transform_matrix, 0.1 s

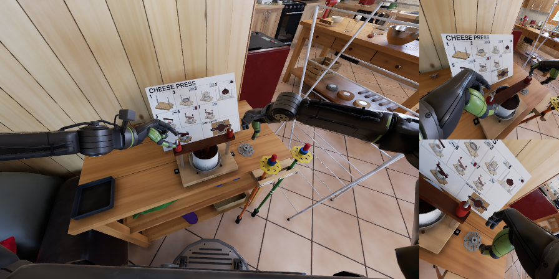R 541 -149 152, 0 -2 -100, 93 37 0, 47, tips 15 16 124, 24 78 125, 7 78 126, -10 40 66, -21 39 60. L 443 139 209, 7 -73 -68, -99 -11 2, 24, tips 15 -19 124, 15 -74 126, 6 -43 74, -10 -40 66, -21 -39 59. Base. Head 2 49. Camera 101 3 602, 66 2 -75, 3 -100 0
right matrix: -0.373 0.928 0.004 0.541 0.928 0.373 -0.023 -0.149 -0.023 -0.005 -1.000 0.152; gripper: 0.047; thumb: 0.015 0.016 0.124; index: 0.024 0.078 0.125; middle: 0.007 0.078 0.126; ring: -0.010 0.040 0.066; little: -0.021 0.039 0.060
left matrix: 0.089 -0.994 0.070 0.443 -0.677 -0.112 -0.727 0.139 0.730 0.018 -0.683 0.209; gripper: 0.024; thumb: 0.015 -0.019 0.124; index: 0.015 -0.074 0.126; middle: 0.006 -0.043 0.074; ring: -0.010 -0.040 0.066; little: -0.021 -0.039 0.059
base: 0.000 0.000 0.000
head: 0.034 0.852

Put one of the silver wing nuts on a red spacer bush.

right matrix: -0.373 0.928 0.004 0.542 0.928 0.373 -0.023 -0.149 -0.023 -0.005 -1.000 0.152
left matrix: 0.093 -0.992 0.091 0.448 -0.679 -0.129 -0.723 0.145 0.728 0.005 -0.685 0.210; thumb: 0.015 -0.020 0.124; index: 0.015 -0.075 0.126; middle: 0.006 -0.044 0.074; ring: -0.010 -0.040 0.065
head: 0.031 0.851
